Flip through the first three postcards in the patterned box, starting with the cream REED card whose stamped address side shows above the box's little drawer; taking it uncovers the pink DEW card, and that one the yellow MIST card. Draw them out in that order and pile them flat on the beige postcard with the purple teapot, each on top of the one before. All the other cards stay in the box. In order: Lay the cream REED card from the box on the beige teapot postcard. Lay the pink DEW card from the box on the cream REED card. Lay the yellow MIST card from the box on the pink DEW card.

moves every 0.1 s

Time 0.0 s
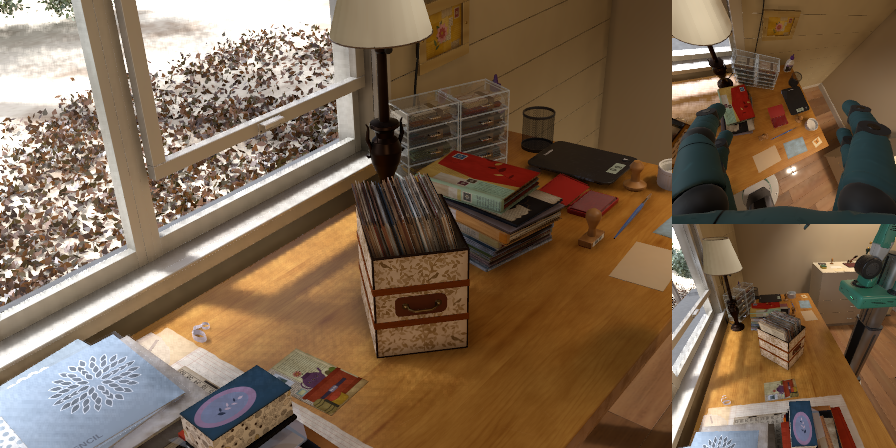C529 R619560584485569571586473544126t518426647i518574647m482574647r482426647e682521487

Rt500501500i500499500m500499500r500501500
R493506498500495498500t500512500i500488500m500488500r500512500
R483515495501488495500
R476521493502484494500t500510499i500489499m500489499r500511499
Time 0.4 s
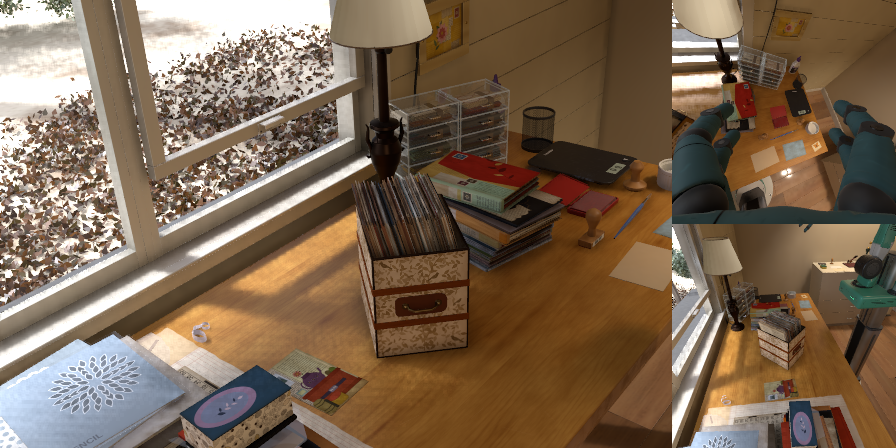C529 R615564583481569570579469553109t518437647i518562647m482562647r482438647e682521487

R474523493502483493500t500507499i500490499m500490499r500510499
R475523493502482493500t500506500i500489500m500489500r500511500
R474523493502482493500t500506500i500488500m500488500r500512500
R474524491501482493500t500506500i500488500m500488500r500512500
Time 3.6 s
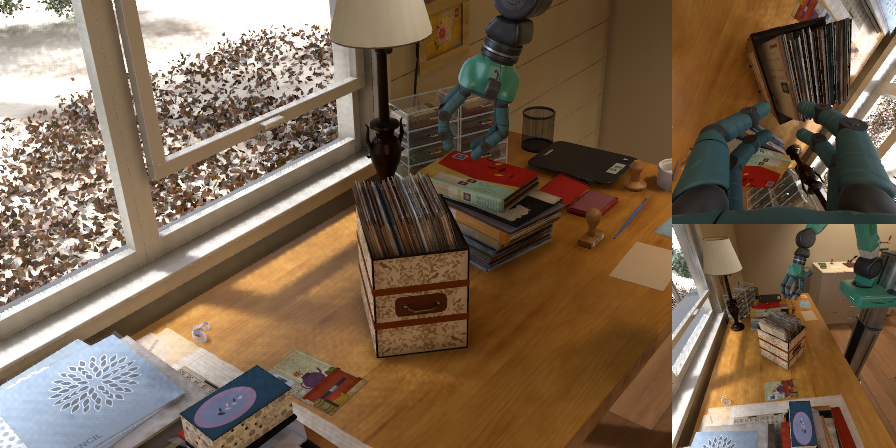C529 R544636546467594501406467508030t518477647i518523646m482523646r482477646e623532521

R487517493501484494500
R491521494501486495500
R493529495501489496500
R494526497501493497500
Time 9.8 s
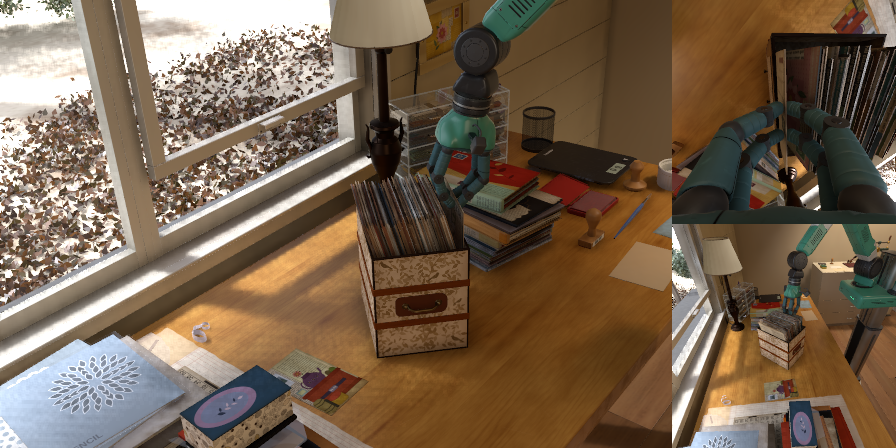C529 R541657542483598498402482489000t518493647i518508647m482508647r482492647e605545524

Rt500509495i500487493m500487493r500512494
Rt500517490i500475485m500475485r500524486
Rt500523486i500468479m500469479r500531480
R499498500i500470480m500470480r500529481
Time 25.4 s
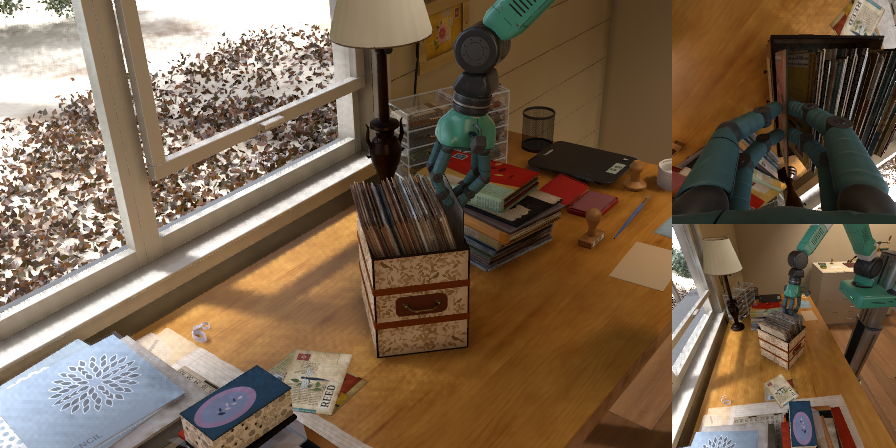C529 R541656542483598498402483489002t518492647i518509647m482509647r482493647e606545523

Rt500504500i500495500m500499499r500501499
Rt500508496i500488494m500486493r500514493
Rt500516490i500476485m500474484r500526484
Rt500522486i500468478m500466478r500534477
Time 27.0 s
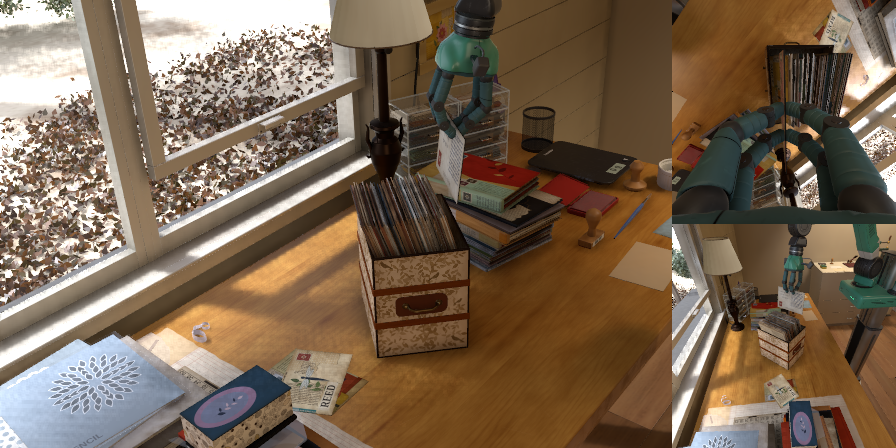C529 R541625542482598499402482489000t518496645i518507646m482506646r482495646e618535519

hold
hold
R500501500
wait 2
R500501500
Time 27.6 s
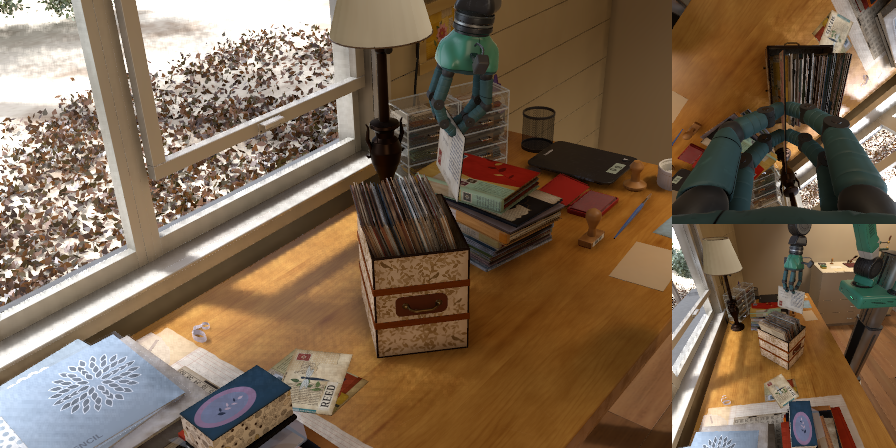C529 R541625542483598498402482489000t518496645i518507646m482506646r482495646e618535519

hold
hold
hold
R481499489500503503500
R463499478500507505500i500469479r500531480
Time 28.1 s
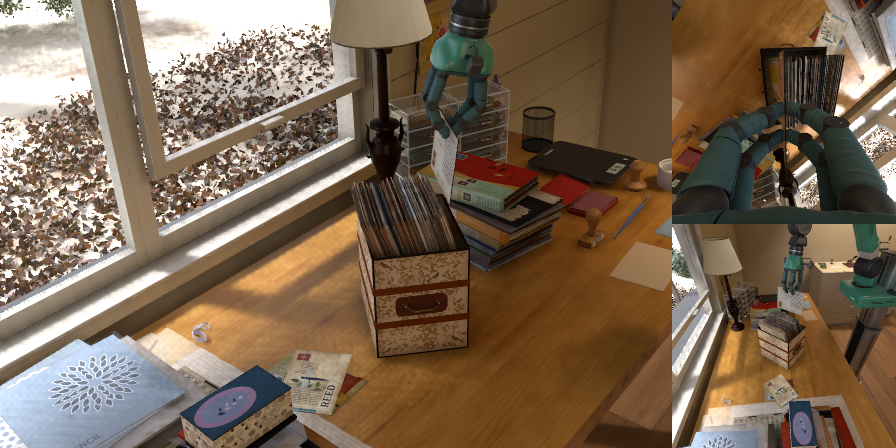C529 R538625540481598499402481490000t518496645i518507646m482506646r482495646e617535518

R454499472500508506500
R454499473500508507500
R455498474501508507500
R455499473501509507500
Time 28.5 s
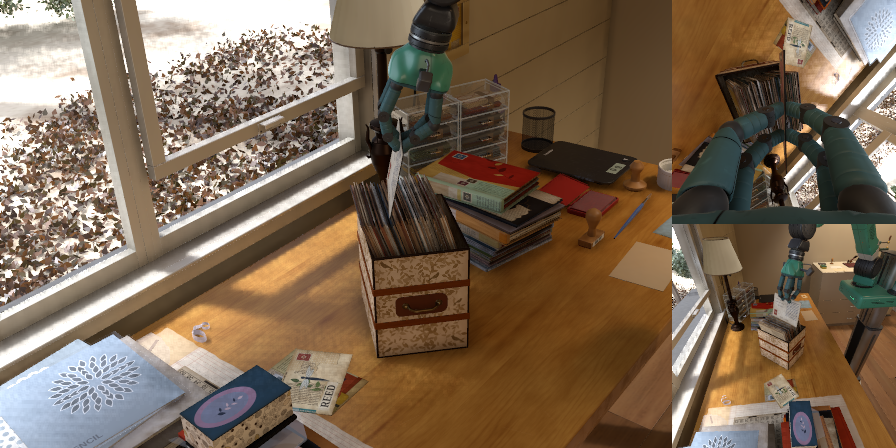C529 R517624527471596503404471503000t518495645i518507646m482506646r482495646e607541513

R455502473500509507500
R456506474500509508500
R457513475501509508500
R459520475501509508500
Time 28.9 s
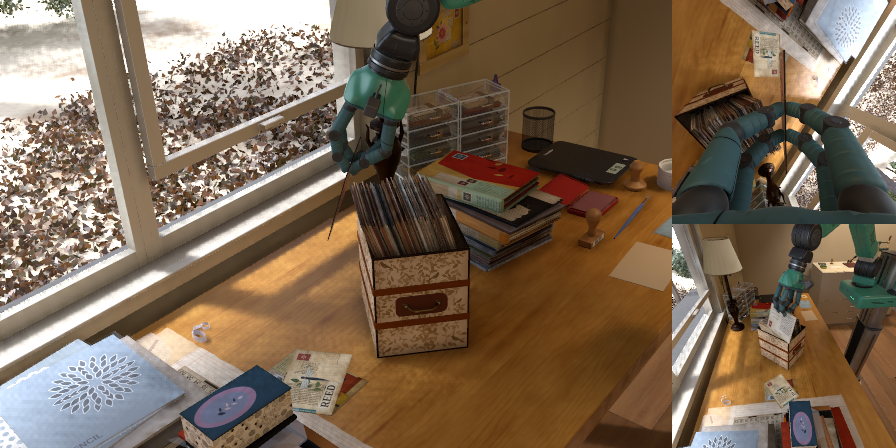C529 R498628515462592508409461516000t518495645i518507646m482506646r482495646e596550507

R463529477500506506500
R468535481500503503500
R474542485
R479547488
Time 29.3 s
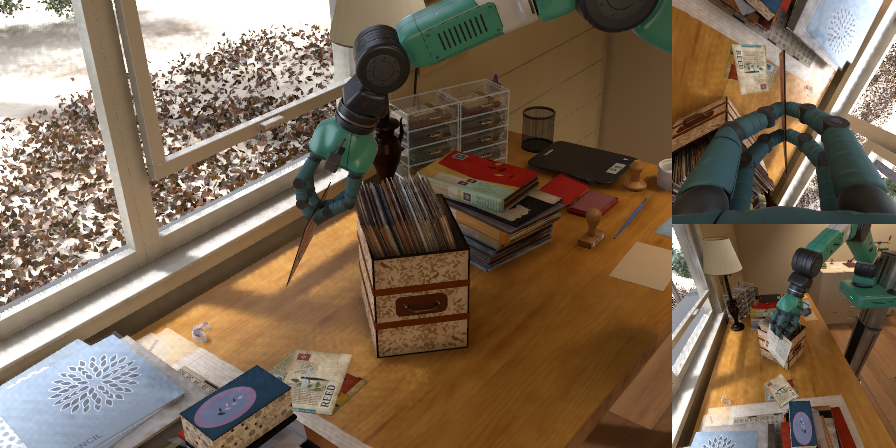C529 R485644508460591509411458520000t518495645i518507646m482506646r482495646e585565502

R485549491
R488550493
R489551494
R490552494
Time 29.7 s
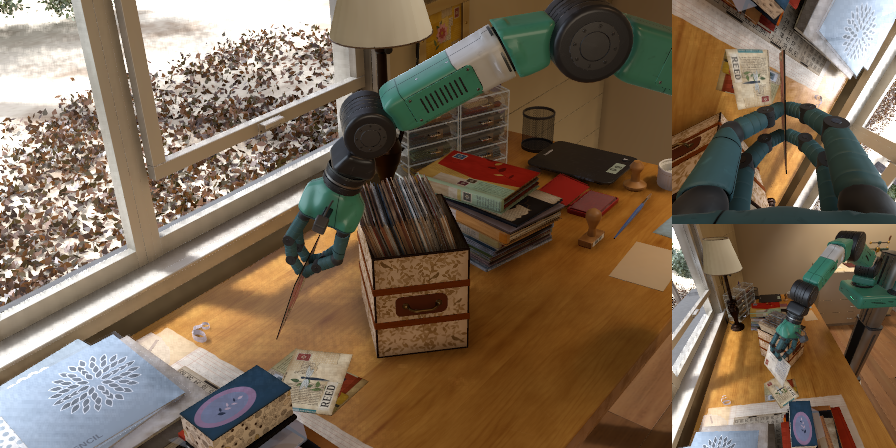C529 R480665504459591509411458520000t518495645i518507646m482506646r482495646e577580500

R490551494
R490551494
R491548495r500530481
R492544496
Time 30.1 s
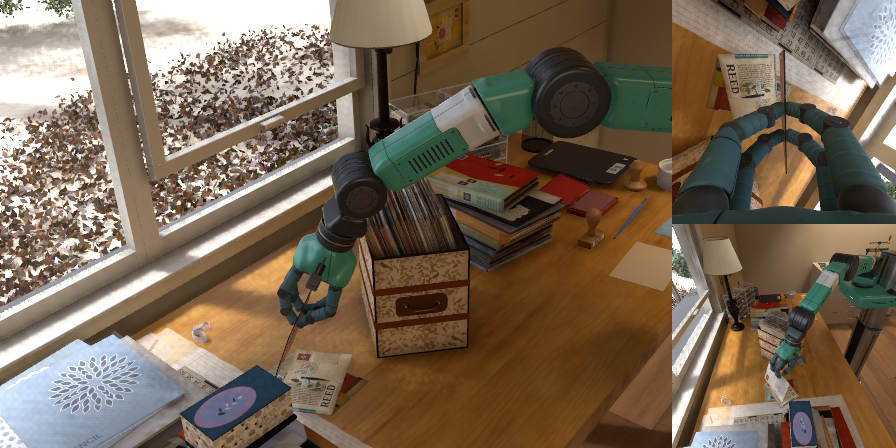C529 R476686502459591509411458520000t518495645i518507646m482506646r482495646e572598498

R495531497
R498519499
R500508500
hold
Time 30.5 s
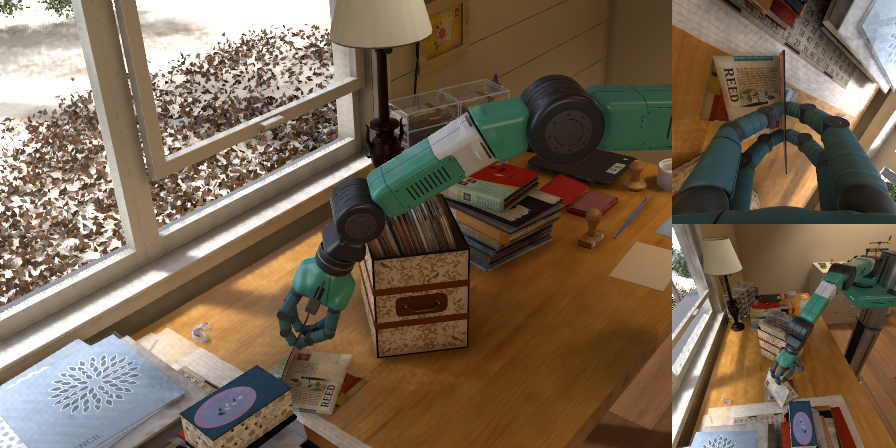C529 R475694501459591509411458520000t518495645i518507646m482506646r482495646e571608498

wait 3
R500499500
hold
R500499500
hold
Ri500468478
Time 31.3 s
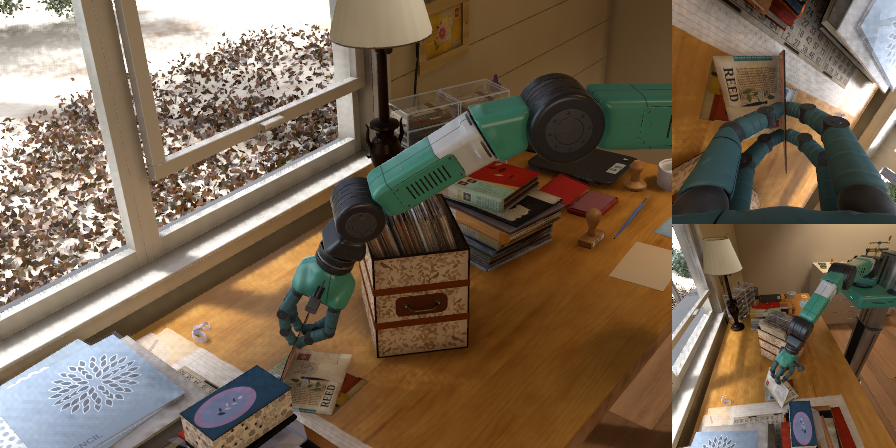C529 R475694502459591509411458520000t518495645i518507646m482506646r482495646e571607498

hold
Rt500510495i500482491m500482491r500516492
Rt500501500i500499500m500499500r500501500
Rt500498500i500502500m500502500r500498500
R500501500t500496500i500504500m500504500r500496500
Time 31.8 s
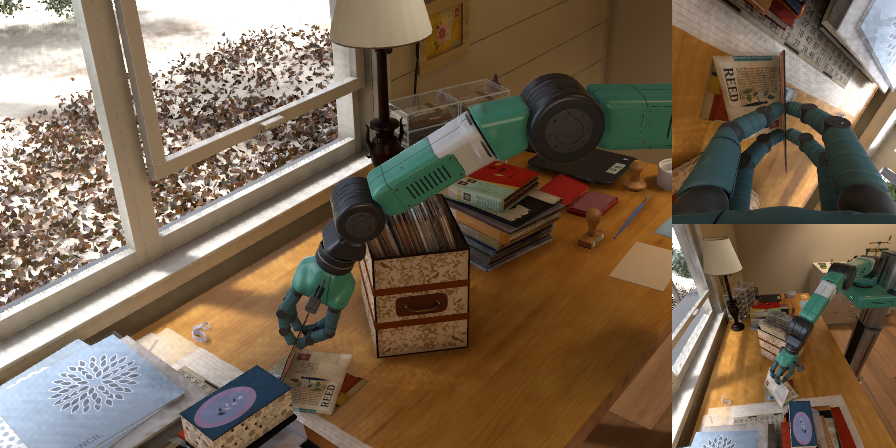C529 R475694502459591509411458520000t518493646i518509647m482509647r482493647e571607498

Rt500489499i500510499m500510499r500489499
Rt500482500i500516499m500516499r500482499
Rt500487501i500512500m500512500r500486500
Rr500492501
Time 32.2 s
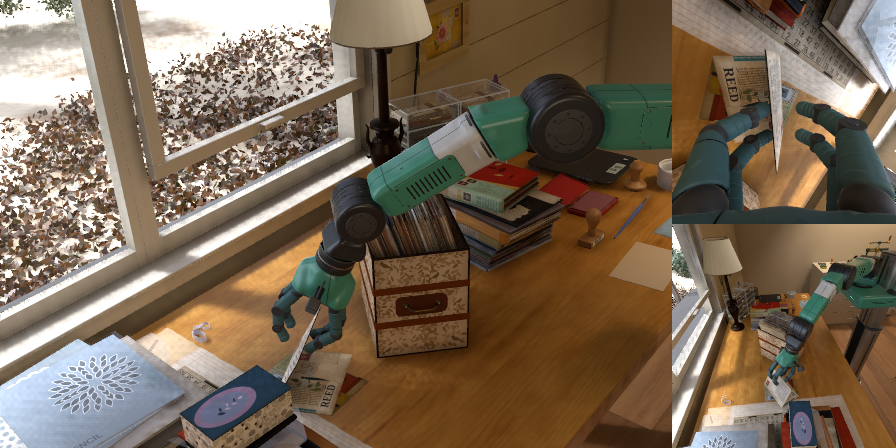C529 R475694502459591509411458520027t518478646i518521646m482521646r482479646e571607498

Ri500502501
hold
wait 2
R502504499
R508509498499500498500
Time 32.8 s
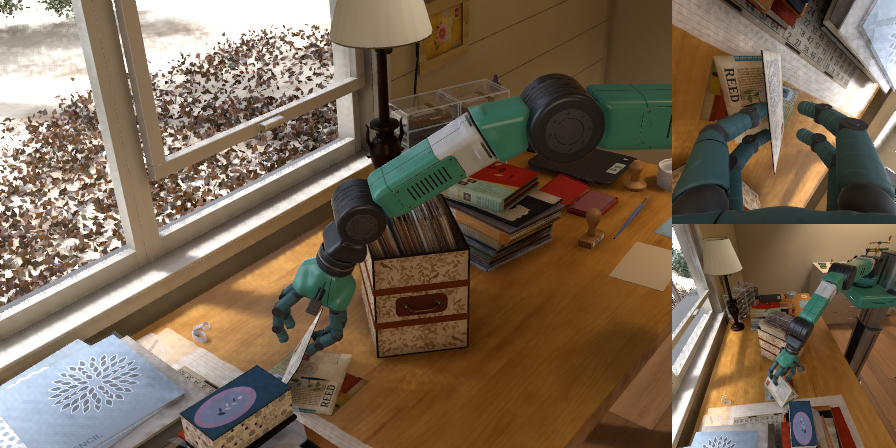C529 R476694501459591509412458520031t518477647i518523647m482523646r482477647e571607498

R512514497499500497500
R514517497499500497500
R514520496499500497500
R512521497500500497500
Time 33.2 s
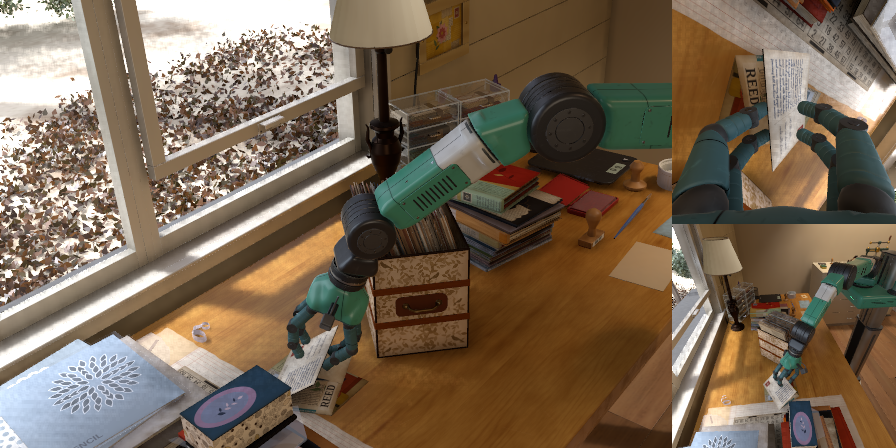C529 R482702500463593508410463521031t518477647i518523647m482523646r482477647e571607497

R510520497500500498500
R509519498
R508516498499500499500
R508514498499500498500
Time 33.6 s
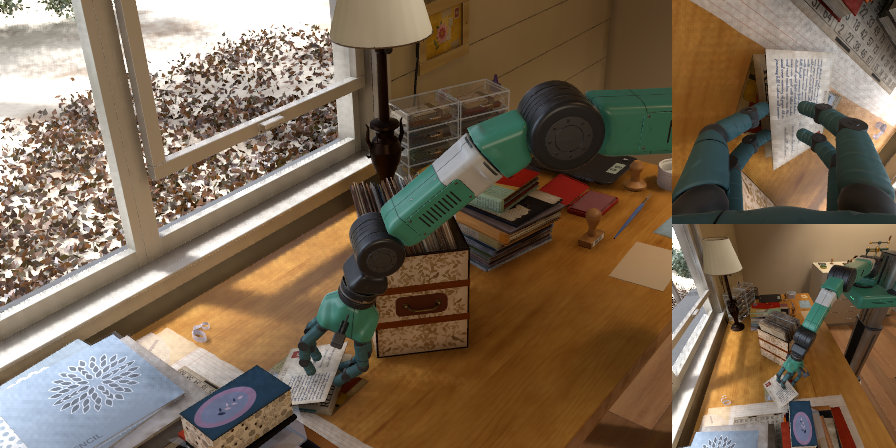C529 R486710499465593507409465521031t518477647i518523647m482523646r482477647e571609497

R508510498500500498500
R508505498500500498500
R508501498
R508500498499500499500
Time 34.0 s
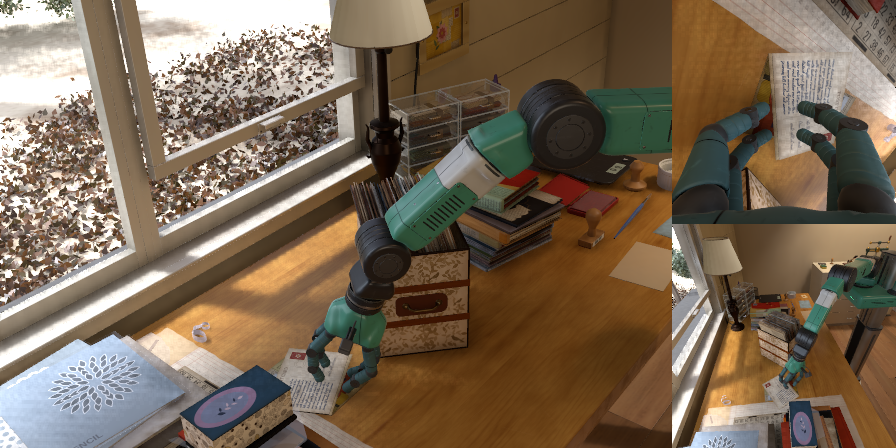C529 R489712498467594507408467521031t518477647i518523647m482523646r482477647e571609496

R509494498499500498500
R508484498500500498500
R506482499
R504490499500500499500
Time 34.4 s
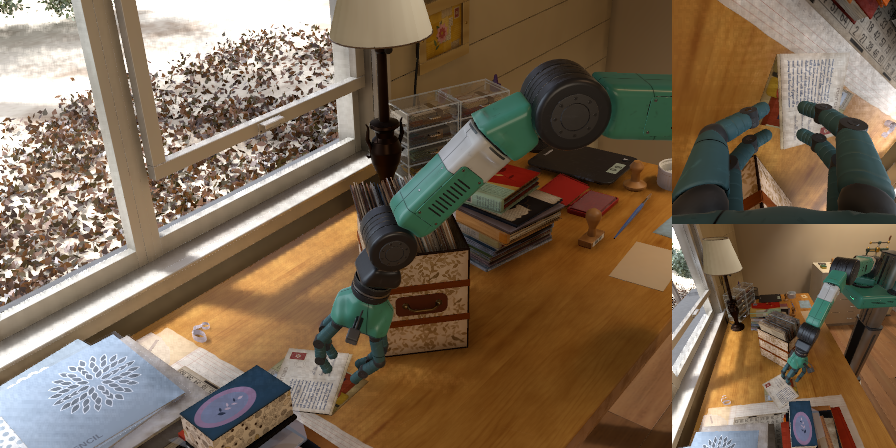C529 R492707498469595507407468521031t518477647i518523647m482523646r482477647e571602496

hold
hold
R506480503500498500500
R513459505500497499500
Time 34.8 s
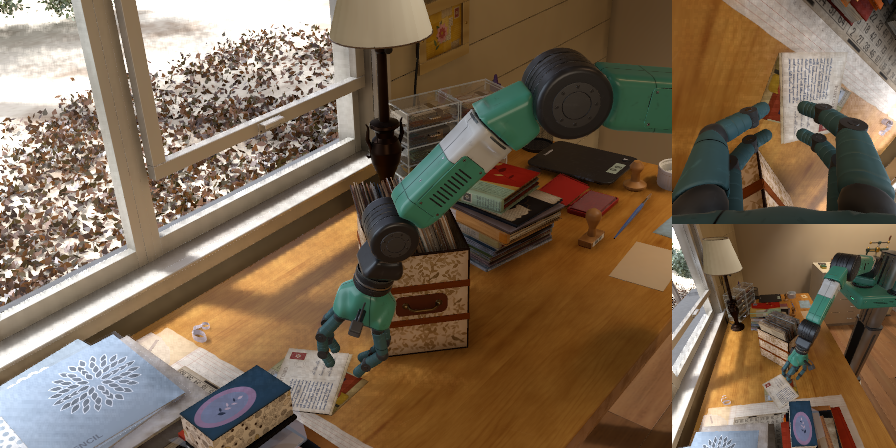C529 R493704498470595507407469520031t518477647i518523647m482523646r482477647e572598496

R516448506500496499500
R516450505500495499500
R515450505500495499500
R515449506500496499500
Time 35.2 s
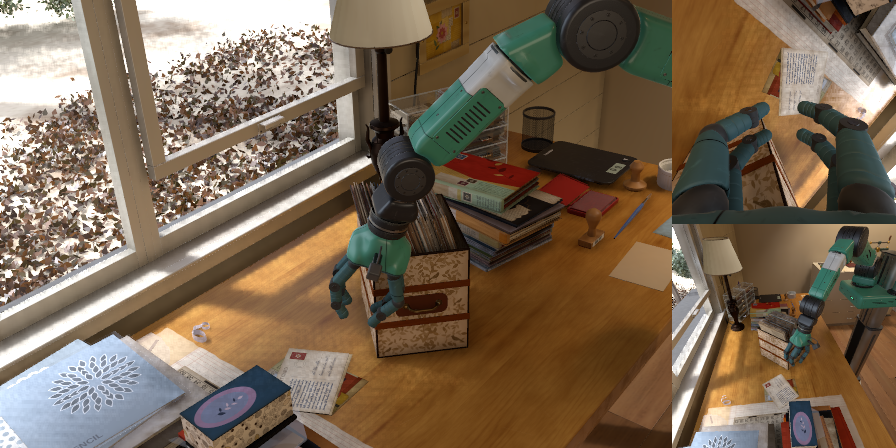C529 R500682500470595505406470514031t518477647i518523647m482523646r482477647e579577499

R516450506500496499500
R515450506500496499500
R516451507500496498500
R517451508500495498500
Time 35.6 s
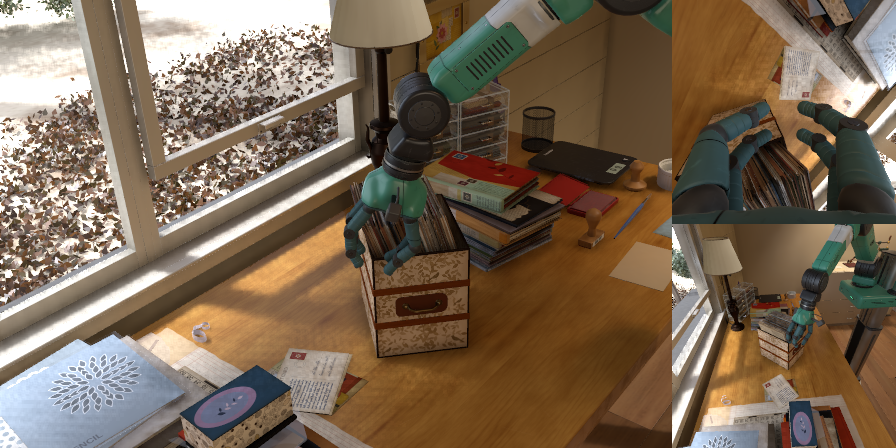C529 R506661503471596503405471508031t518477647i518523647m482523646r482477647e588560501

R521455513499494499500
R525461520499494499500
R529472529500495499500
R532482535500495499500
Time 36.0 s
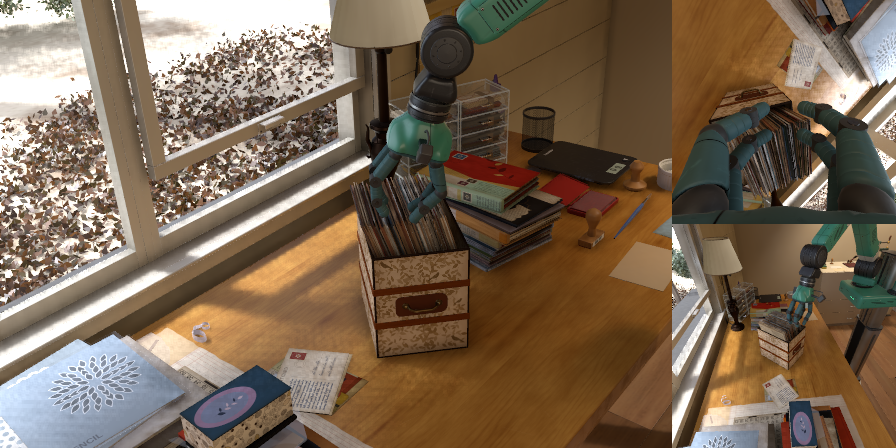C529 R518644513472596500404472499031t518477647i518523647m482523646r482477647e600547506

R533494538500495498500
R533501541500496498500
R532505542500496499500
R532507541500496499500
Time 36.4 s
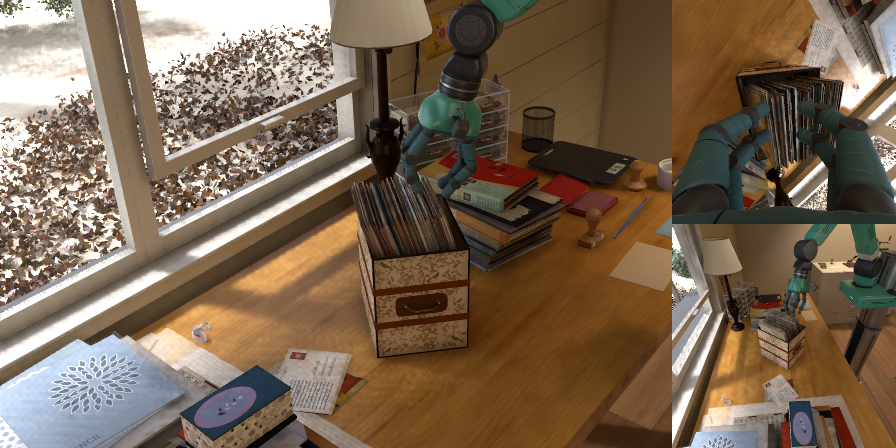C529 R532644531473596498404473493031t518477647i518523647m482523646r482477647e608541515

R530510538501496499500
R526512532501496499500
R515508519
R505503507
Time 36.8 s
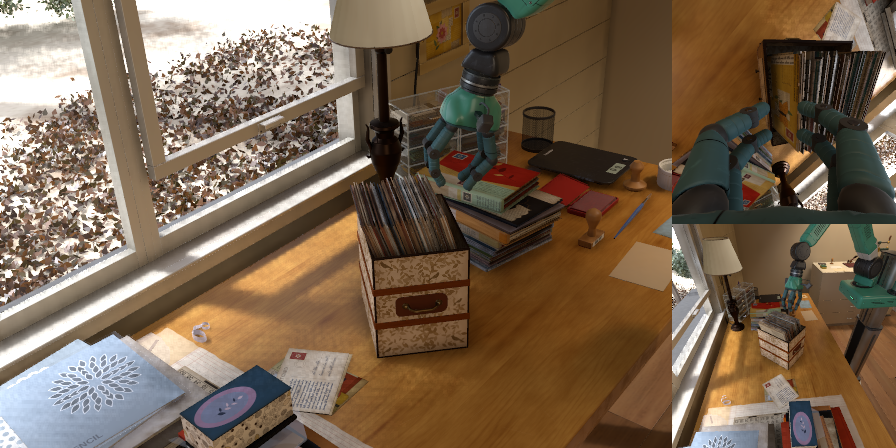C529 R541648542474597497404474489031t518477647i518523647m482523646r482477647e612540522

hold
hold
R496509499
R492516498
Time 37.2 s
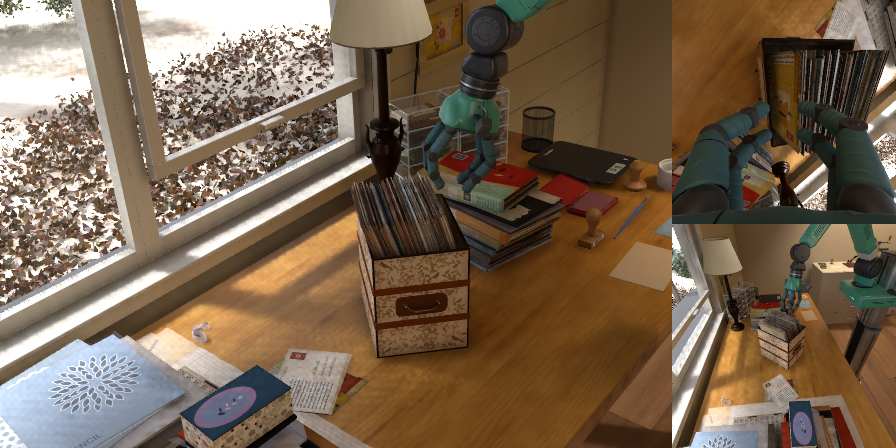C529 R540650542474597497404474489031t518477647i518523647m482523646r482477647e611540523

R494515499
R499508500
R504503501
R506501500
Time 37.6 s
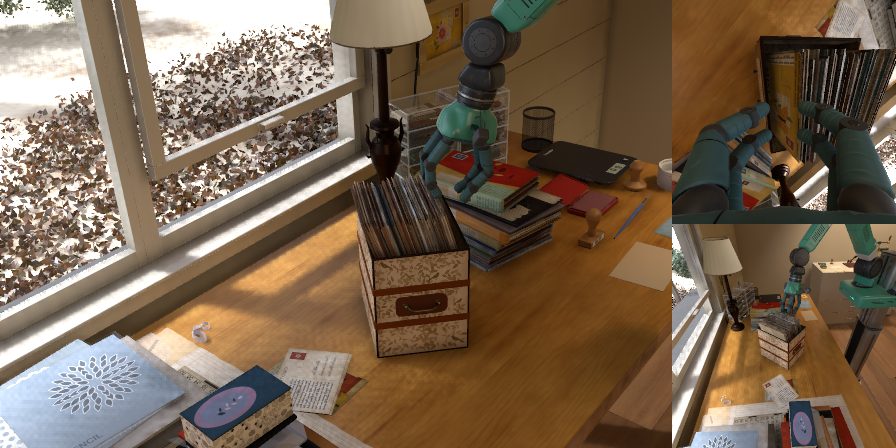C529 R539653542474597497404474489031t518477647i518524647m482523647r482477647e608543523

R509500501
R513499501i500499500
R515499501m500499500
R515500501
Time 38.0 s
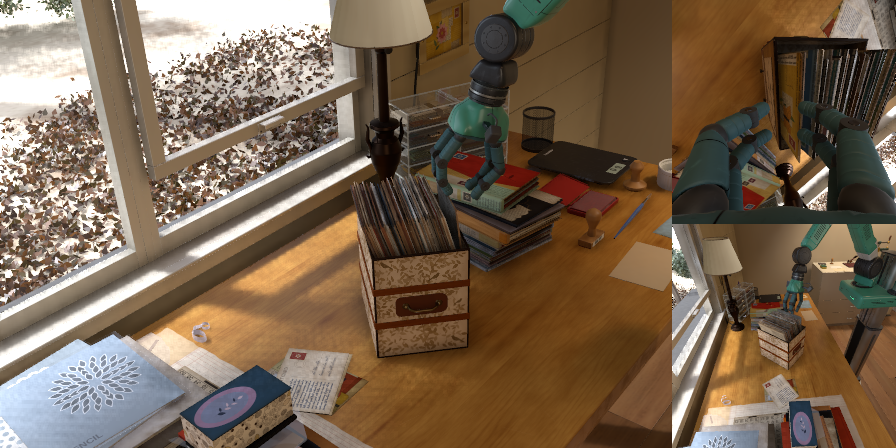C529 R544652542474596497404474489031t518477647i518524647m482524647r482477647e611540523

R512501501i500498500
R508501501m500499500
Rm500499500
hold
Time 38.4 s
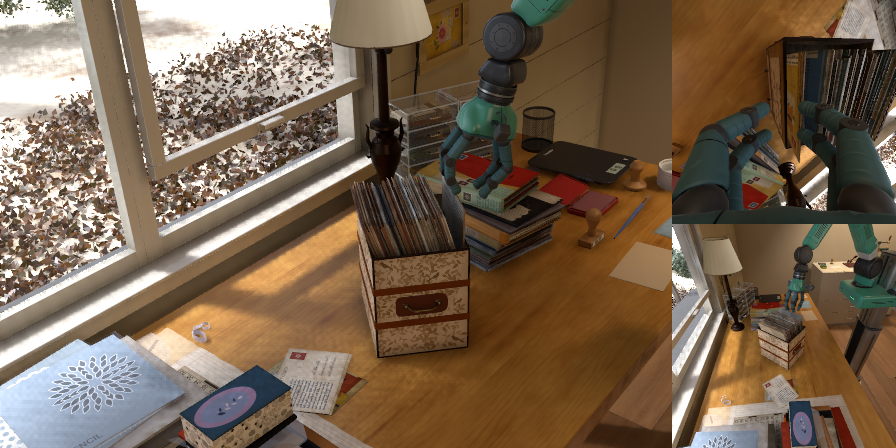C529 R547652542474596497404474489031t518477647i518524647m482524647r482477647e613539523

Rm500498500
R500502500
R497502499
R495502499
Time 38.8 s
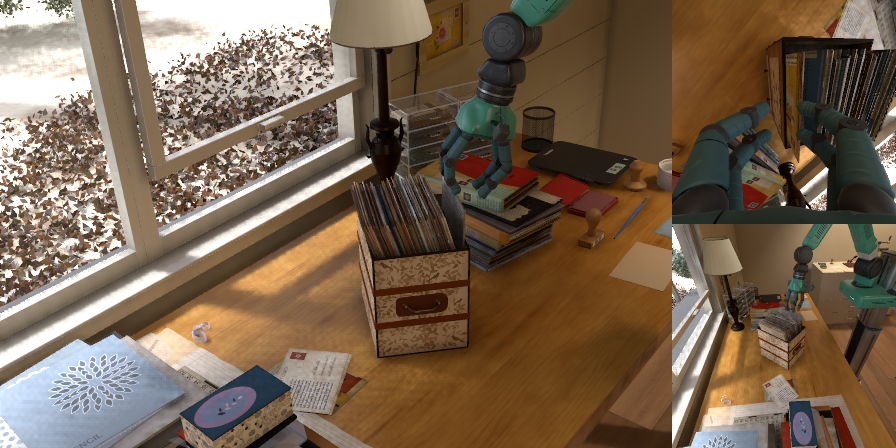C529 R546652542474596497404474489030t518477647i518523647m482522647r482477647e613539523

R492502499
R490502499
R488503499
R488503499
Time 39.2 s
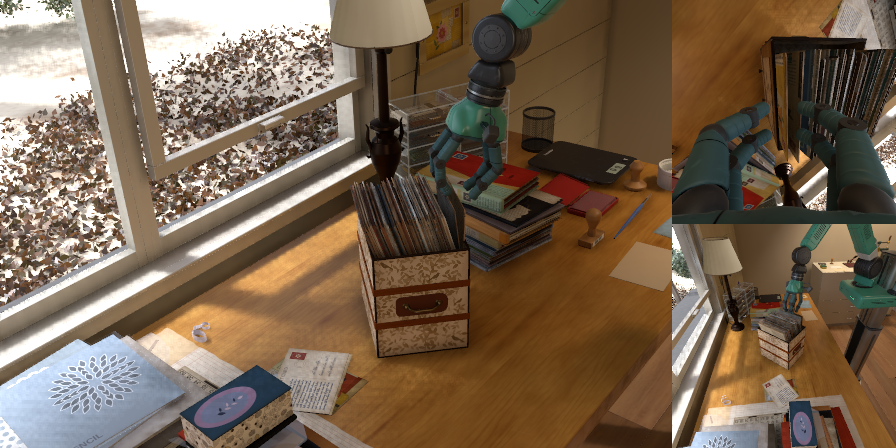C529 R542652542474596497404474489030t518477647i518522647m482522647r482477647e611541523

R489504498
R491503499m500500499
R496500499m500500499
R501497500
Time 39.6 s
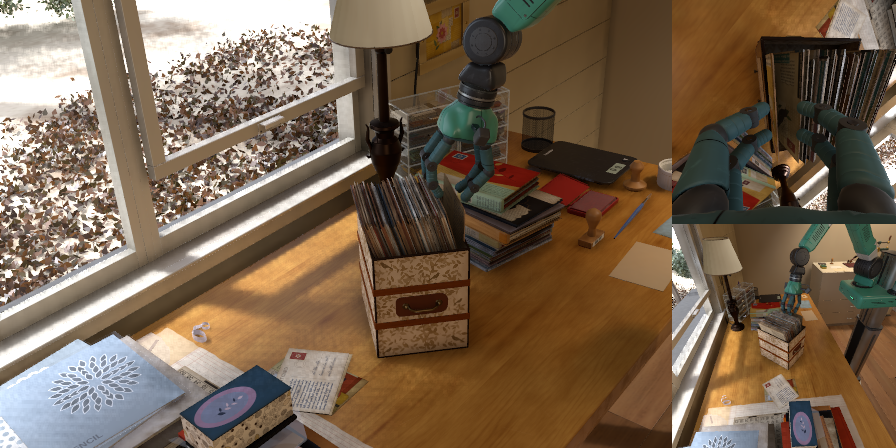C529 R539653541474597497404474489030t518477647i518522647m482522646r482477647e609542523

R506496500m500500501
R509498501i500501500m500501501
R509502501
R507505501
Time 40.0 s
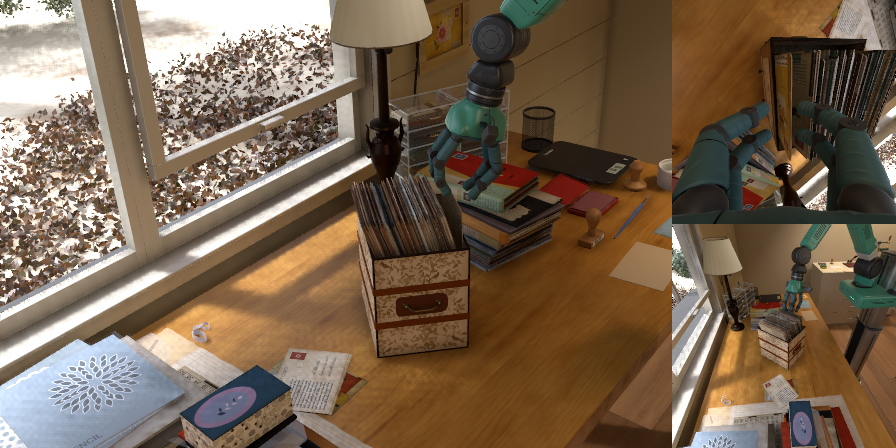C529 R543652542474597497404474489030t518477647i518523647m482523647r482477647e611541523

R503504501
R501502500
hold
hold
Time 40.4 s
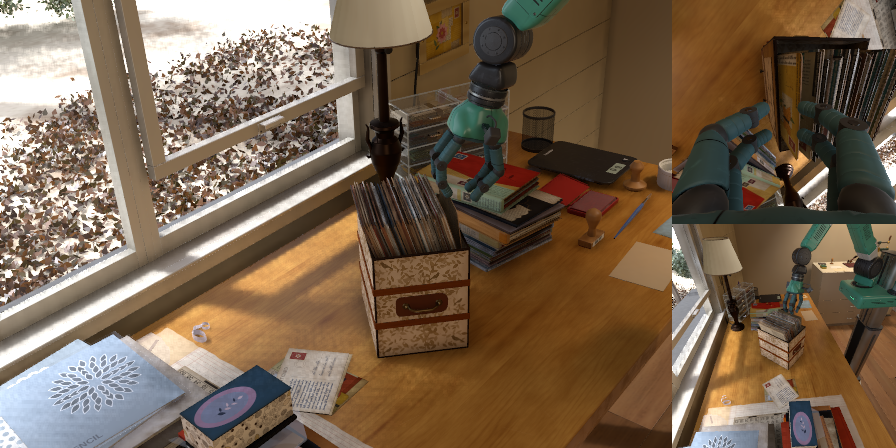C529 R543653542474597497404474489031t518477647i518523647m482523647r482477647e611541523

hold
R501500499497505499500
R501500498495510499500m500499500
R502501498500513499500
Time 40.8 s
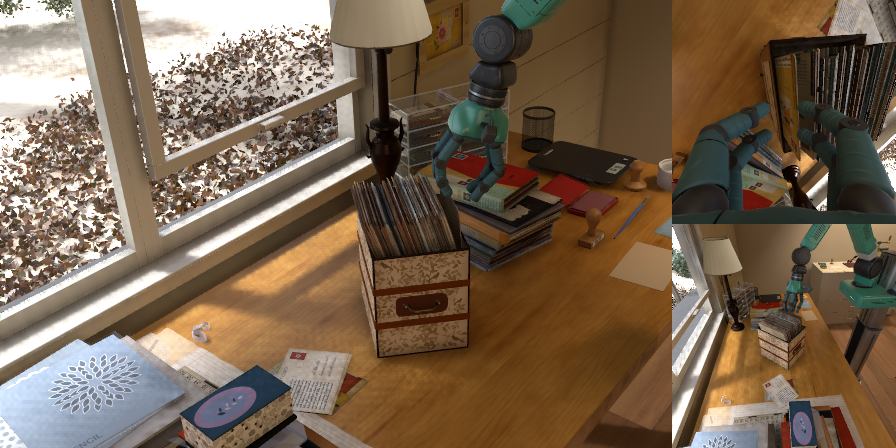C529 R544653542475597496403475499031t518477647i518523647m482523647r482477647e611541524

R502502497506512499500
R500501497505507500500
hold
hold
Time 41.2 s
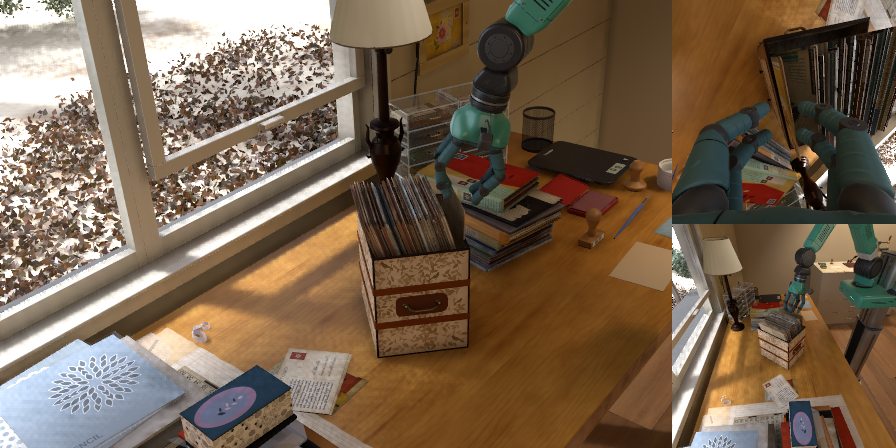C529 R544653541475597504403475506031t518477647i518523647m482523647r482477647e611540521

hold
hold
R499502501500494500500t500505500i500495500m500495500r500506500
R497504503499488500500
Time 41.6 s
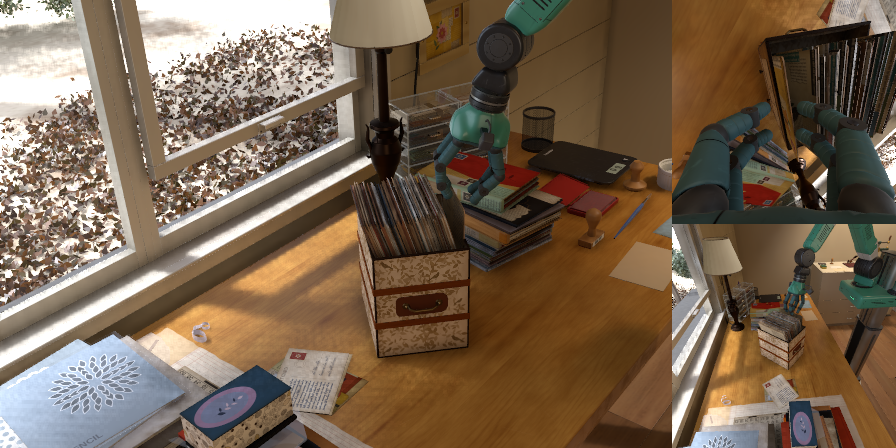C529 R544654541475597503403475503029t518478647i518523647m482522647r482478647e611540521

R497505503498487498500t500505500i500495500m500495500r500506500
R496505502498490496500t500505500i500495500m500495500r500506500
R496505501499494494500t500505500i500495500m500495500r500506500
R496506500500498494500t500505500i500495500m500495500r500506500
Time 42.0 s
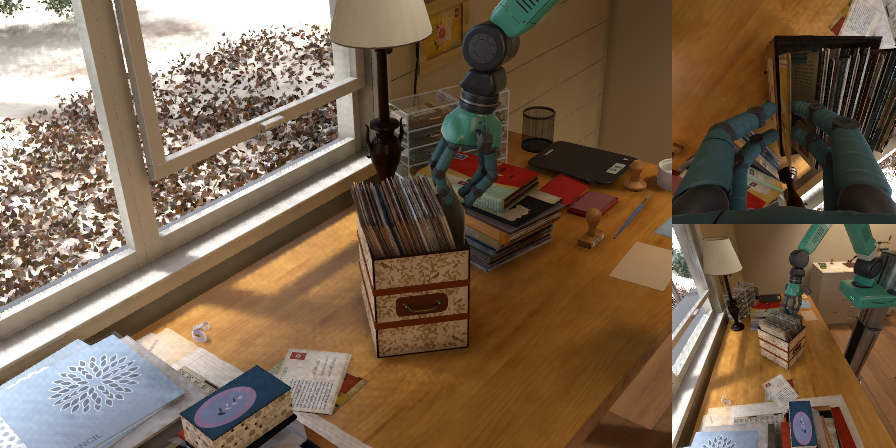C529 R543656542480598497403480489016t518485647i518516647m482516647r482485647e607544524

R496505500t500505500i500495500m500495500r500506500
R497502500t500505500i500495500m500495500r500506500
R497500500t500505500i500495500m500494500r500506500
R497500499t500505500i500495500m500494500r500506500
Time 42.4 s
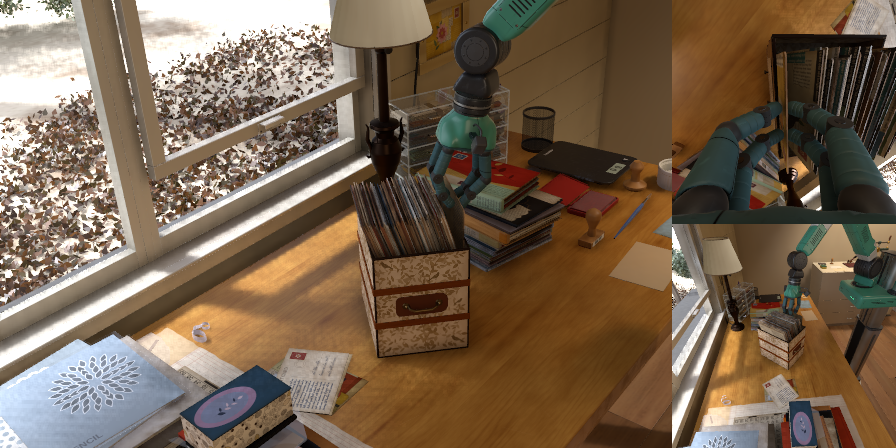C529 R541657542483598497402483489003t518492647i518510647m482509647r482493647e605545524

Rt500505500i500495500m500494500
Rt500502500m500498499r500502499
Rt500508496i500487494m500486493r500514493
Rt500516490i500475485m500474484r500526484
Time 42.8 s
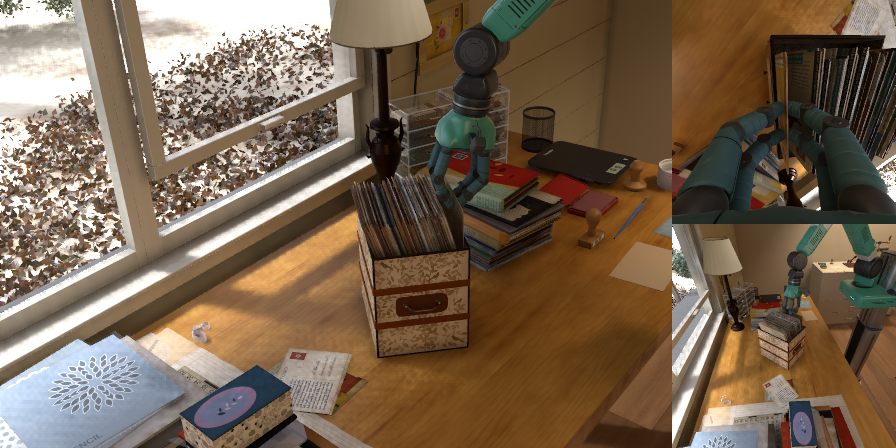C529 R541657542483598497402483489000t518494647i518507647m482507647r482494647e605545524

Rt500522486i500468478m500467478r500534477
hold
R500499500t500520488i500470480r500532479
R499497500
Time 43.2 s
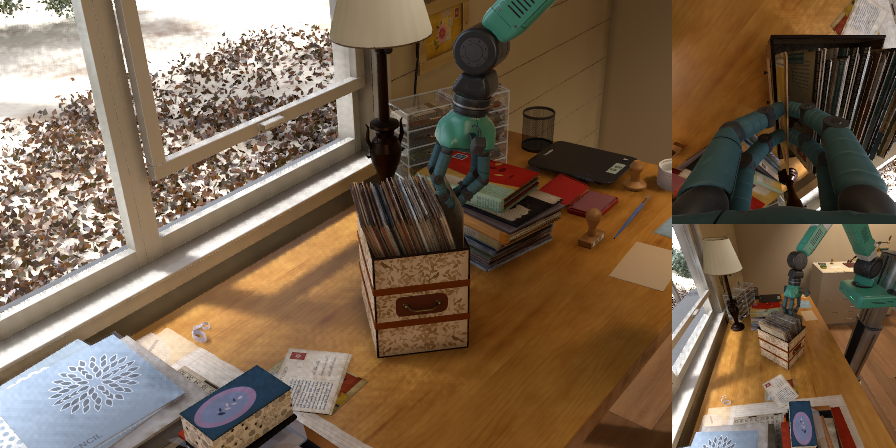C529 R541657542483598497402483489000t518496645i518507646m482507646r482495646e605545524

R499495500
R499491500
R499487500
R500481500
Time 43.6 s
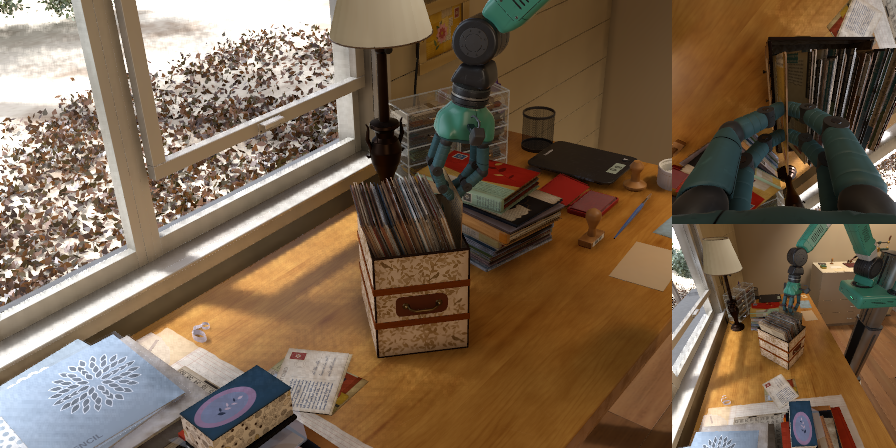C529 R540652542483598497402483489000t518496645i518506646m482507646r482496646e607544523

R500474500
R501462500
R501453500
R501450500
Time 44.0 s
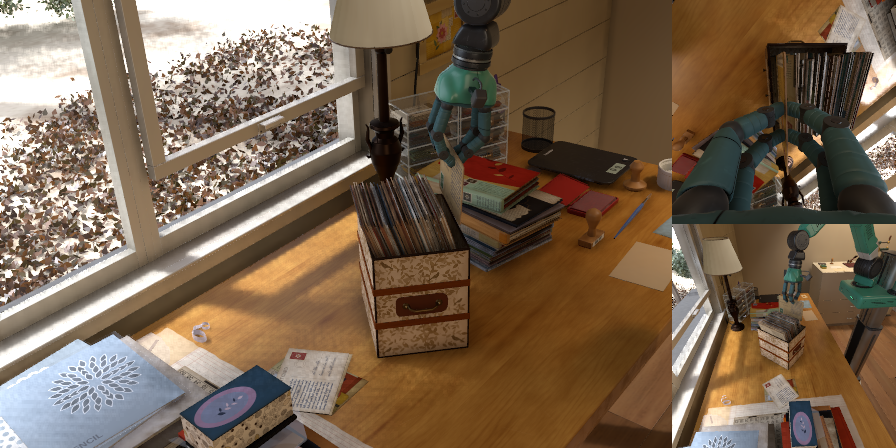C529 R541638542483598498402482489000t518495645i518506646m482507646r482496646e613538521

R501455501
R501472501
R500490500
hold
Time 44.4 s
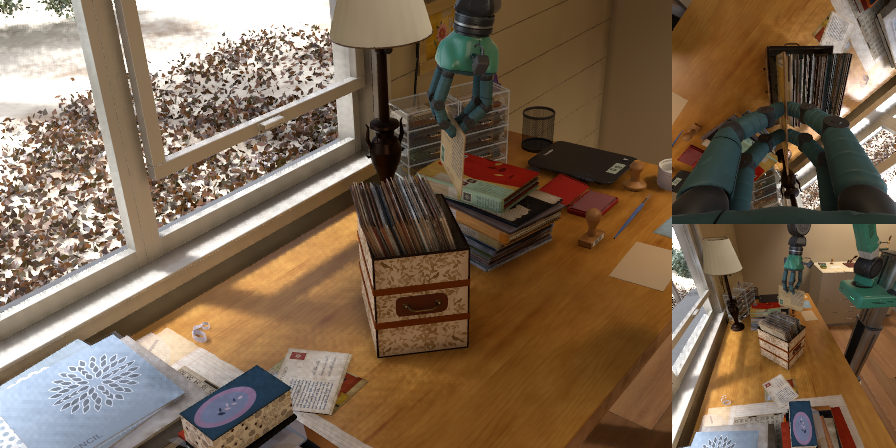C529 R541625542483598497402482489000t518495645i518506646m482507646r482496646e618535519

hold
hold
hold
R481500489501503502500
R462499478501507505500
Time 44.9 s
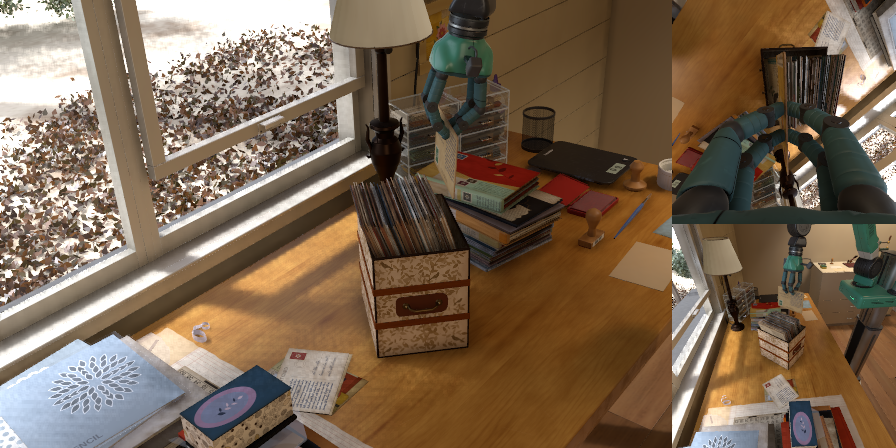C529 R536625539481598499402481492000t518495645i518506646m482507646r482496646e616536519

R453499472501508507500
R454499473500508507500
R455498474500509507500
R454499473501509507500
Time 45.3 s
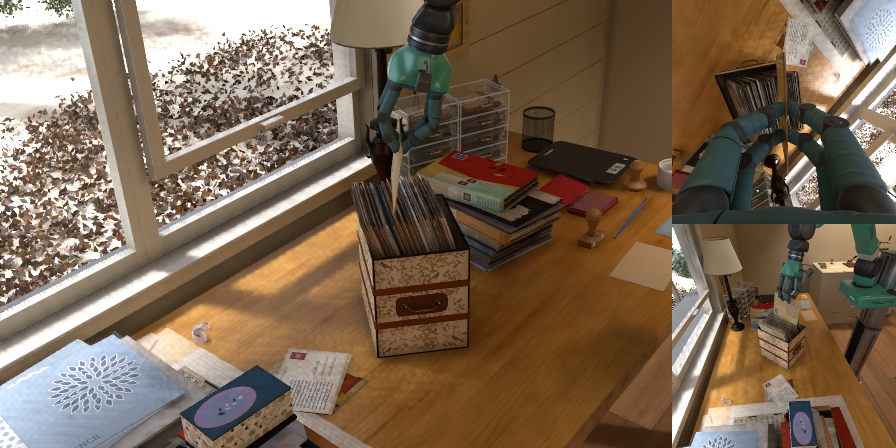C529 R516625527472596502404471504000t518495645i518506646m482507646r482496646e607542513

R454502472501509507500
R455506473500509508500
R457513475500509508500
R459520476501509508500
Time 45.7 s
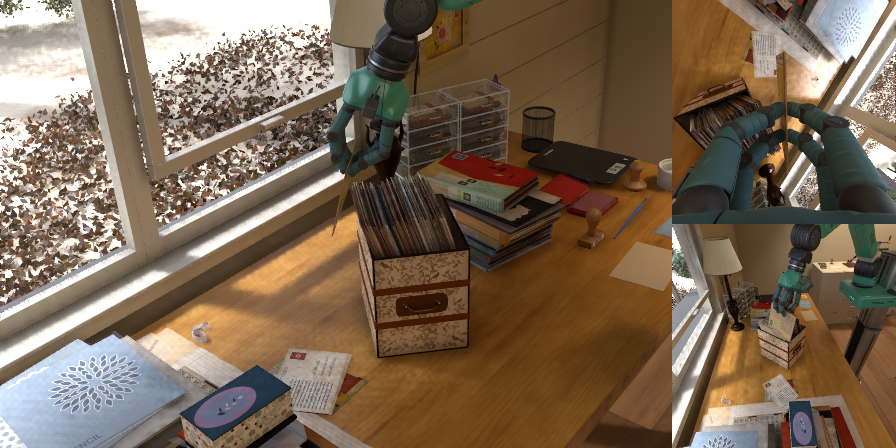C529 R500627517464593506408463515000t518495645i518506646m482507646r482496646e596551507

R463529478501506506500
R468536481500503503500
R473543485
R479547488
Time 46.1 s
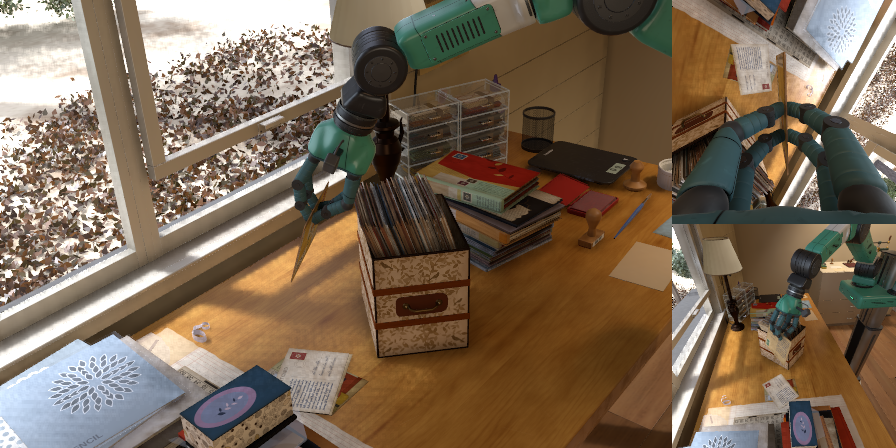C529 R486642508460591509411459521000t518495645i518506646m482507646r482496646e584566502

R485550491
R488550493
R490552494
R490552494
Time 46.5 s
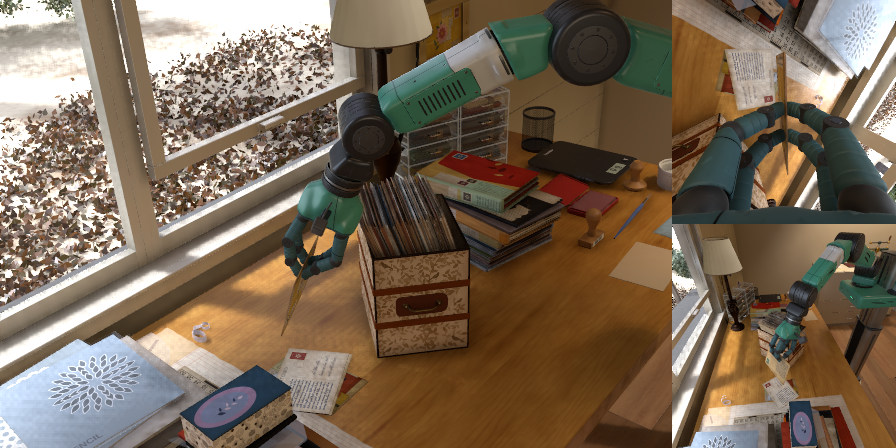C529 R480666505460591509411458520000t518495645i518506646m482507646r482496646e577581500

R490551495
R490551495
R490549495
R492545495
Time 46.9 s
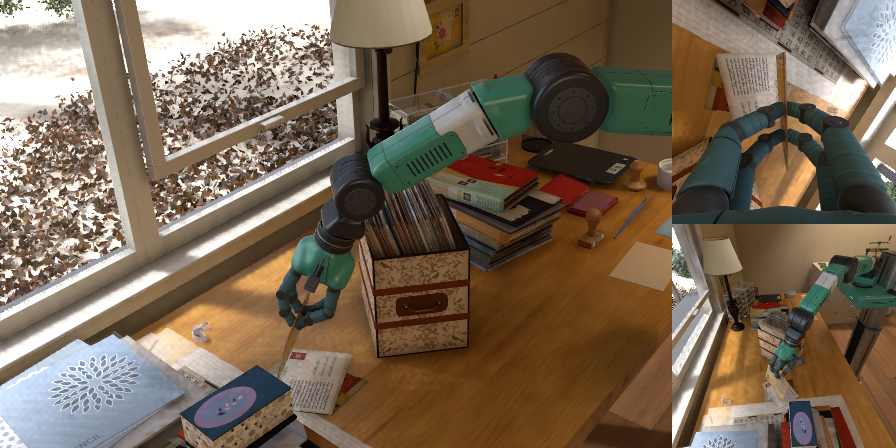C529 R475688502460591509411459520000t518495645i518506646m482507646r482496646e572600498

R496532497
R499519499
R500508500i500469479r500531480
hold
